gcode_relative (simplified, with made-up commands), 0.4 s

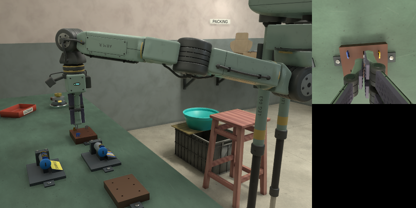R 704 -487 887, 0 0 -100, -39 -92 0, 0. Camera 1151 274 1158, -71 -66 -25, -68 73 0

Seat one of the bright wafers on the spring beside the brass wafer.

G91 G1 X11.2 Y37.0 Z22.0 A0.0 B0.1 C-41.2 S0.0
